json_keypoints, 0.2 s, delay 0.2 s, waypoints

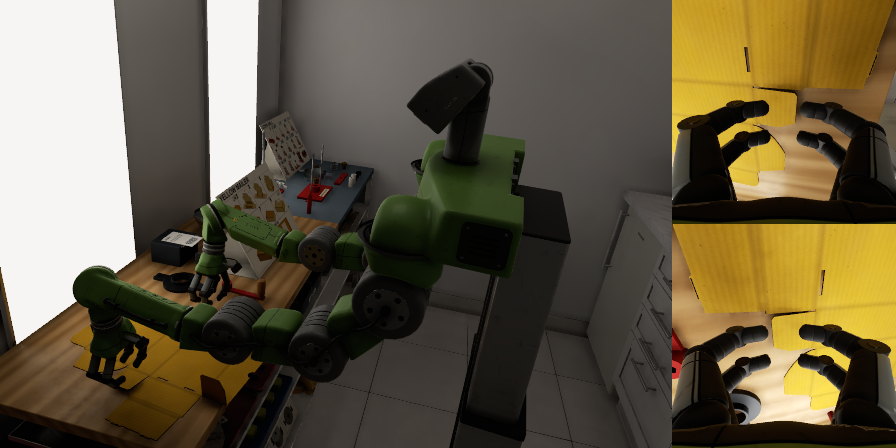R 656 -160 45, 1 18 -98, 3 98 18, 30, tips 18 -23 131, 18 23 131, -18 23 131, -18 -23 131. L 666 171 47, -1 -18 -98, 3 98 -18, 30, tips 18 23 130, 18 -23 131, -18 -23 130, -18 23 130. Base. Camera -26 885 848, 27 -87 -40, -94 -33 8
{"right": {"points": [655.7, -181.7, 163.5, 655.6, -184.9, 40.9, 657.2, -135.8, 49.8], "thumb": [18.4, -23.0, 130.9], "index": [18.4, 23.0, 130.8], "middle": [-18.4, 23.1, 130.9], "ring": [-18.4, -23.4, 131.0]}, "left": {"points": [666.3, 192.3, 165.2, 666.5, 195.8, 42.7, 664.9, 146.6, 51.5], "thumb": [18.4, 23.1, 130.2], "index": [18.4, -22.9, 130.7], "middle": [-18.4, -22.7, 130.5], "ring": [-18.4, 22.6, 130.2]}, "base": [0.0, 0.0, 0.000]}

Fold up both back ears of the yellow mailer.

{"right": {"points": [656.7, -181.6, 162.8, 656.7, -184.5, 40.4, 658.3, -136.1, 49.1], "thumb": [18.4, -22.9, 130.9], "index": [18.4, 22.7, 131.0], "middle": [-18.4, 23.3, 131.0], "ring": [-18.4, -23.8, 131.3]}, "left": {"points": [667.9, 192.3, 164.1, 668.2, 195.6, 41.6, 666.6, 146.8, 50.3], "thumb": [18.4, 22.2, 130.3], "index": [18.4, -23.2, 130.9], "middle": [-18.4, -22.6, 130.2], "ring": [-18.4, 22.0, 130.2]}, "base": [0.4, 0.0, 0.000]}
